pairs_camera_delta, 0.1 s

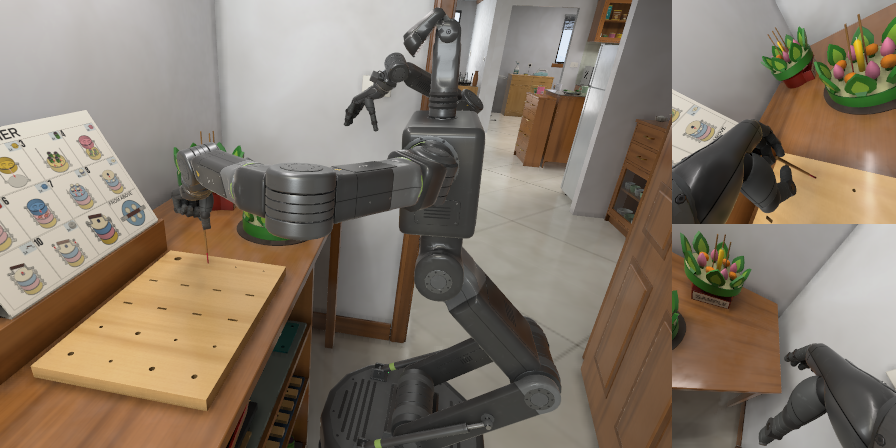R 86 -340 1442, -6 91 40, -81 -28 51, 96, tips 15 -12 123, 21 106 124, 4 106 125, -13 107 122, -28 104 102. L -309 2 970, -8 86 50, 51 47 -72, 6, tips 18 -32 106, 18 -62 107, 6 -44 74, -10 -40 66, -21 -39 59. Base. Camera 536, 5 -91 -40

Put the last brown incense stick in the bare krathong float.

R: position x=+0 y=+0 z=+0 | L: position x=+0 y=+0 z=+0 grip=-6 thumb thumb_x=+0 thumb_y=-5 thumb_z=+0 index index_x=+1 index_y=+5 index_z=+0 middle middle_x=+0 middle_y=+0 middle_z=+0 ring ring_x=+0 ring_y=+0 ring_z=+0 little little_x=+0 little_y=+0 little_z=-1 | base forward=+0 left=+0 turn_left=+0.0
